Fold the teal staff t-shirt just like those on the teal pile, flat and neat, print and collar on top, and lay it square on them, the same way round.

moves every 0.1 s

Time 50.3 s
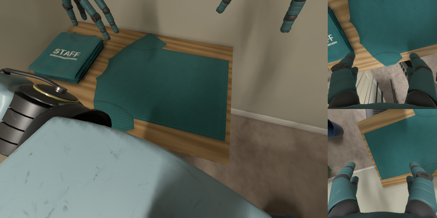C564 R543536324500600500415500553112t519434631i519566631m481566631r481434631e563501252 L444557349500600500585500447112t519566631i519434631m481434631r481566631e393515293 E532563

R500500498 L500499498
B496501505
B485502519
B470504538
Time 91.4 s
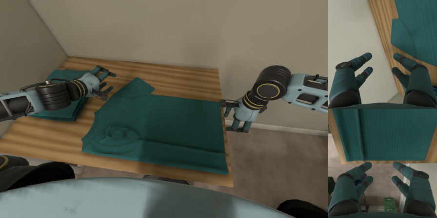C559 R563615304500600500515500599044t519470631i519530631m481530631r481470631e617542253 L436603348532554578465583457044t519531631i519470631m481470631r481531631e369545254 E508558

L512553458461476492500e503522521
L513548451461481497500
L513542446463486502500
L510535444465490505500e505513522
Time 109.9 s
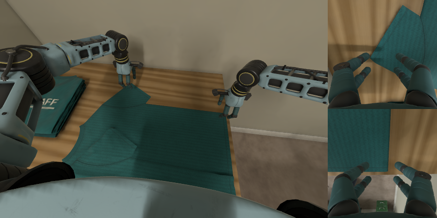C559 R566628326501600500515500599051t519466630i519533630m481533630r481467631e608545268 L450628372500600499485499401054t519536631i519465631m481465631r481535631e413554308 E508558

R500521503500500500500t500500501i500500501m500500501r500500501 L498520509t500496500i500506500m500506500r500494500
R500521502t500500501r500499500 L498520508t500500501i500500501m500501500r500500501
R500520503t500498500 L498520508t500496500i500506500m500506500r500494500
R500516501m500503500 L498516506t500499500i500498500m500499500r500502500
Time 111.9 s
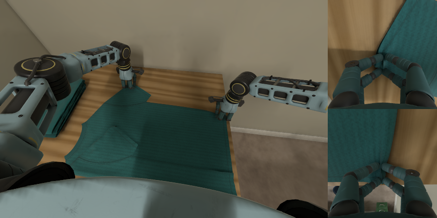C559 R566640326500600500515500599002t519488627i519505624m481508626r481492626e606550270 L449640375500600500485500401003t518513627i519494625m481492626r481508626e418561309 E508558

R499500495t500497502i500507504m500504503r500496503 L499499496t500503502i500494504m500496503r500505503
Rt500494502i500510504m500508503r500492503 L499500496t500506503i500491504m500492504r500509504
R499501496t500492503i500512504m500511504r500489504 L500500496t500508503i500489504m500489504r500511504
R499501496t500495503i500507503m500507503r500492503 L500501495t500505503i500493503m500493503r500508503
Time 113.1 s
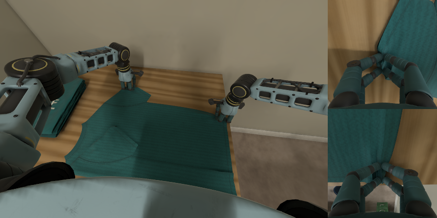C559 R565640323501600500515500599000t519491628i519506627m481508628r481492628e607550269 L449640372500600500485500401000t518509628i519493627m481492628r481508628e415560308 E508558

Rm500485493r500515493 L499500495t500492497
R499501496t500508497i500486494m500484493 L499500495r500484493
R499501496t500509496r500516493 L499500496
R499501496i500486493m500484492 L499501496i500514493m500516492
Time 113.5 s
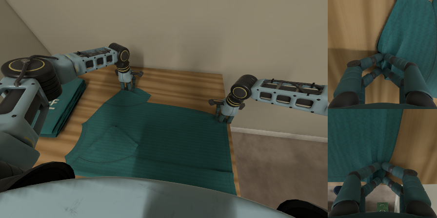C559 R565640322500600500515500599000t519491628i519506628m481508629r481492628e607550268 L448640372500600500485500401000t518509628i519493628m481491629r481508628e413560308 E508558

R500501496 Lt500491496
Rm500483492 Lm500517492
R500501498r500516492 Lr500484492
hold
Ri500485493m500483491 L500501498
hold
Rt500510496r500517492
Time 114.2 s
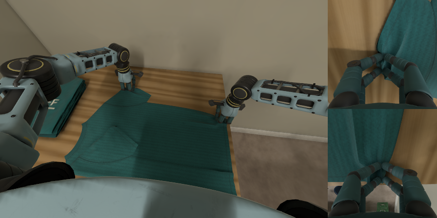C559 R565640322500600500515500599000t519491629i519506628m481508629r481492629e608550268 L448640371500600500485500401000t518509628i519493628m481491629r481508629e413560307 E508558

hold
L499499498
R500499498 L499494498501500500500
R500497498501500500500i500485492m500482491 L499487497
R500495497502500500500 L499481496502500499500
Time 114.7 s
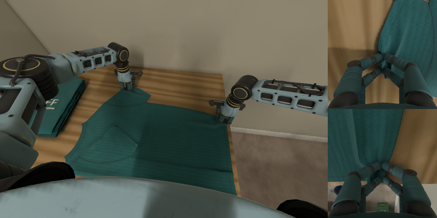C559 R565639321500600500515500599000t519491629i519506628m481508629r481493629e608550268 L448638371500600501485500401000t518509628i519493628m481492629r481508629e412559307 E508558

R500493497503500500500r500517491 L499476494502500499500
R500492496503500500500 L499473492503500499500e486484496
R499491496503500500500 L499471490
R499491495504500499500 L498470488503500500500
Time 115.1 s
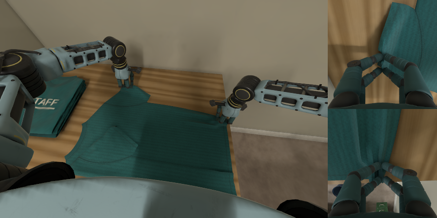C559 R565637321501600504515496599000t519491629i519506628m481508629r481493629e609549266 L448630368501600504485504401000t518509628i519493628m481492629r481508629e406555305 E508558

R499490494504500499500 L498470485503500500500
R499490493504500499500 L498469482503500500500
R499489492504500500500 L497469479503500499500
R499490491504500500500 L497469476503500499500
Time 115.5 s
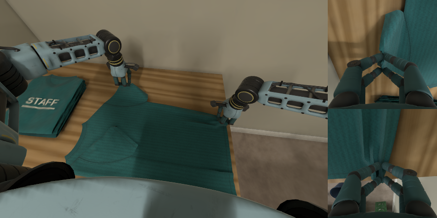C559 R565634319501600508515491598000t519491629i519506628m481508629r481493629e611548263 L447620363501600508485508401000t518509628i519493628m481492629r481508629e399550301 E508558

R499490491504500499500 L496470474503500499500
R498490490504500499500 L496470471503500500500
R498490490505500499500 L496470470503500500500
R498490489505500499500 L495471468503500500500
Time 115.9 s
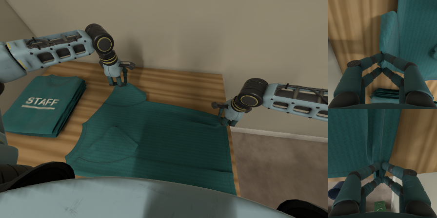C559 R564631316502599513515486598000t519491629i519507628m481508629r481493629e613547260 L446611355501599512485512402000t518509628i519493628m481492629r481508629e392547296 E508558

R499490488505500499500 L496471466503500499500
R499490487505500499500 L495472463504500499500
R499491486505500499500 L495473461504500499500e478492473
R499492486505500500500e506496487 L494475459504500500500
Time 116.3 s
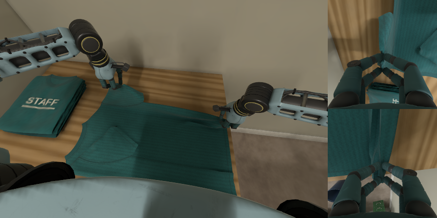C559 R564628313503598518515482597000t519491629i519507628m481508630r481493629e615546256 L444603345502599516485516402000t518509628i519493628m481492629r481508629e384545288 E508558

R498493486505500500500e505498488 L495479460503500500500
R499494490 L496486470502500500500
hold
L499497493
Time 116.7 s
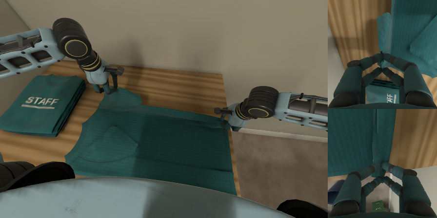C559 R564626310503597523515477596000t519491629i519507628m481508630r481493629e617545252 L443597335503598519485520403000t518509628i519493628m481492629r481508629e379544281 E508558

hold
hold
hold
hold
hold
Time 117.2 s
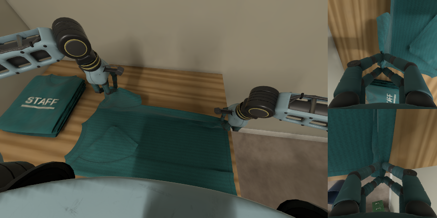C559 R564626310503597522515477596000t519491629i519507628m481508630r481493629e617545252 L443597335503598519485519403000t518509628i519493628m481492629r481508629e379543280 E508558

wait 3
L500499498
hold
R500500500 L500499499
R500500501 L500499501 B499500500
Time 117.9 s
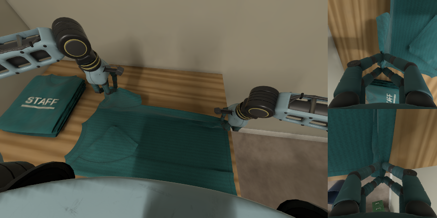C559 R564626310503597522515477596000t519491629i519507628m481508630r481493629e617545252 L443597335503598519485519403000t518509628i519493628m481492629r481508629e379544280 E508558

R500500502 L501499503 B497500500
R501499504 L501499504 B495500500
R501499505 L501499505 B494500500
R501499508 L501499507 B492500500
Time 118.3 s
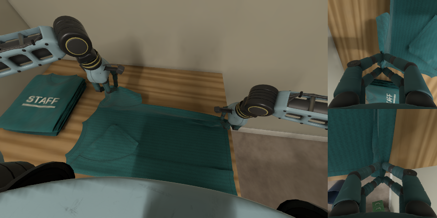C559 R564626311503597522515478596000t519491629i519507628m481508630r481493629e617545253 L443597336503598519485519403000t518509628i519493628m481492629r481508629e379543281 E508558

R501500510 L501500510 B491500500
R502500512 L502500512 B489500500
R502499513 L502500513 B489500500
R503499515 L503500515 B487500500
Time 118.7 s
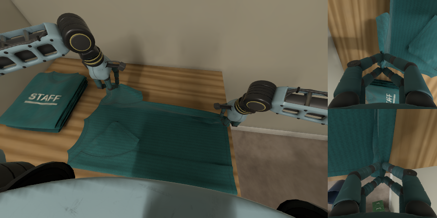C559 R564626315503597522515478596000t519491629i519507628m481508630r481493629e616545255 L444597340503598519485519403000t518509628i519493628m481492629r481508629e381543283 E508558

R503499516 L503499516 B486500500
R503500518 L503499518 B485500500
R503499519 L502499518 B485500500
R502499520501500500500 L503499520 B484500500
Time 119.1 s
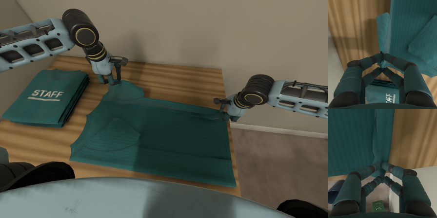C559 R565626322503597522515478596000t519491629i519506628m481508630r481493629e614545259 L445597346503598518485519403000t518509628i519493628m481492629r481508629e384543288 E508558

R503499521 L503500521 B483500500
R503499521 L503499521 B482500500
R503499521e491497514 L503499521e512496513 B482500500
R503499522 L503499521 B482500500
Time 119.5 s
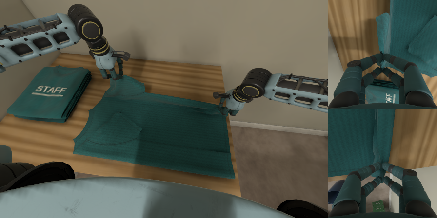C559 R566626329503597522515477596000t519491629i519506628m481508630r481493629e612545263 L446597353503598518485519403000t518509628i519493628m481492629r481508629e387543292 E508558

R503499522 L503499522 B482500500
R503500522 L503500522 B483500500
R504500522 L503500521 B483500500
R503500521 L504499521 B483500500
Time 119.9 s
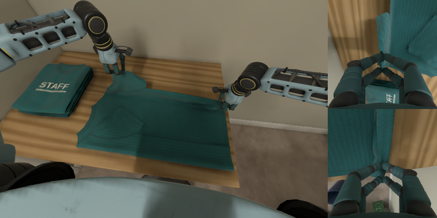C559 R567626336503597522515477596000t519491629i519506628m481508630r481493629e609545267 L447597361502598518485518403000t518509628i519493628m481492629r481508629e391542296 E508558

R504499521 L503499520 B483500500
R503499519 L503498519 B484500500
R503499519 L503499518 B485500500
R502499518 L503500518 B486500500
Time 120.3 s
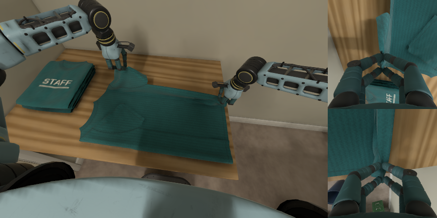C559 R569626342503597523515477596000t519491629i519506628m481508630r481493629e607545270 L448597367503598518485519403000t518509628i519493628m481492629r481508629e396542299 E508558

R502499516 L502500517 B487500500
R502499515 L502499515 B488500500
R502499513 L502499513 B490500500
R502499511 L502499511 B491500500
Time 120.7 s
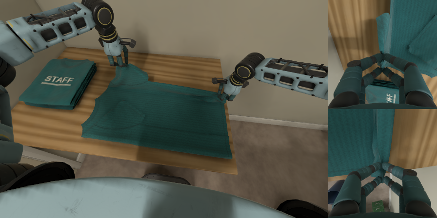C559 R569626347503597523515477596000t519491629i519506628m481508630r481493629e604546273 L449597372503598519485519403000t518509628i519493628m481492629r481508629e399542302 E508558

R502500510 L501499510 B492500500
R502500508 L501499508 B494500500
R501499505 L501499505 B496500500
R500499503 B497500500
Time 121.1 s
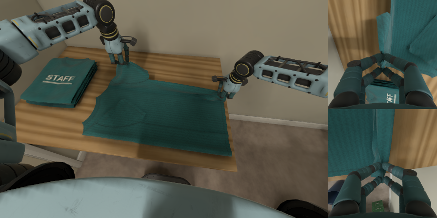C559 R570626350503597523515477596000t519491629i519506628m481508630r481493629e603547274 L449597375503598519485519403000t518509628i519493628m481492629r481508629e402543303 E508558

R500500502 L501500502
hold
hold
hold
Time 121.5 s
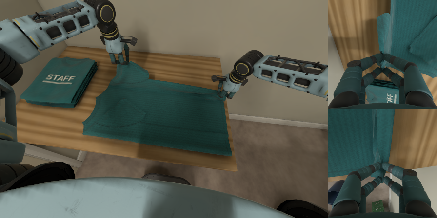C559 R570626350503597523515477596000t519491629i519506628m481508630r481493629e602547274 L449597375503598519485519403000t518509628i519493628m481492629r481508629e402543303 E508558

hold
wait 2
R500499498 L500499496
R500498494502500500500 L498496484502500500500
R499497490503500499500 L496494470503500500500
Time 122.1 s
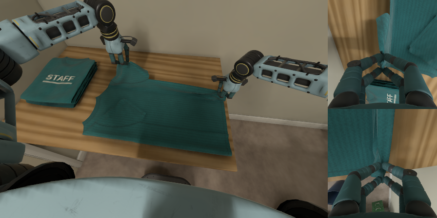C559 R570626350503597523515477596000t519491629i519506628m481508630r481493629e603547274 L449597374502598519485519403000t518509628i519493628m481492629r481508629e401542302 E508558

R498496486505500499500 L494494458504500499500
R497497483505500499500 L493497452504500499500
R498499483506500499500 L493503451504500499500
R498501484505500500500t500510496 L494509453504500499500
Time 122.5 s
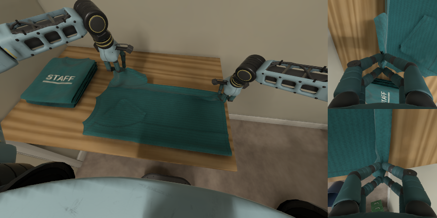C559 R569625346505596528514471595000t519491629i519506628m481508630r481493629e606546270 L447596361503597524486524404000t518509628i519493628m481492629r481508629e390543294 E508558

R498503484505500500500 L494515455504500499500
R498504484505500500500 L494519457504500499500
R498505484505500499500i500484492 L494522458503500499500
R498506485505500499500 L495524460503500499500
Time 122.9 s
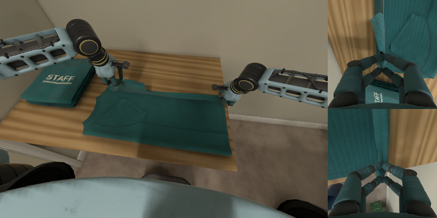C559 R568627341505594534514466593000t519492629i519507628m481508630r481493629e609547266 L445601348504596529486529405000t518509628i519493628m481492629r481508629e382546285 E508558

R498507486505500499500 L495525462503500500500
R498508486505500500500r500518491 L496526464504500500500
R498508487505500500500t500511495m500481490 L496527466
R499508487505500500500 L496528468503500499500
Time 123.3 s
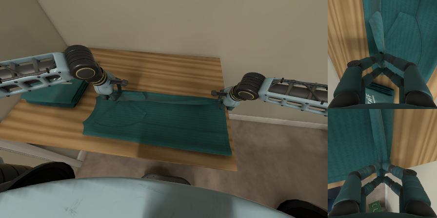C559 R568629338506592539514461591000t519491629i519506629m481509630r481493629e611548263 L443610337504594533486533407000t518509628i519493628m481492629r481508629e377549278 E508558

R499508488505500499500e504503495 L496528471503500499500
R499508489504500499500e503502497 L496528473503500499500
R498508489504500499500 L497528475503501499500
R499508490504500499500 L497528477503501499500
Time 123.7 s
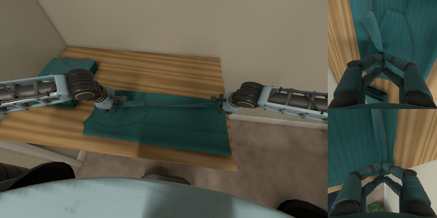C559 R567632334507590543514456589000t519491629i519507629m481509630r481493629e612549262 L442619329505593536486537408000t518509628i519493628m481492629r481508629e374552272 E508558

R499508490504500500500 L497527480503500500500
R499508491504500500500 L498527482503500500500
R499508492503500500500 L498526485503500500500
R499508493503500500500 L499526488
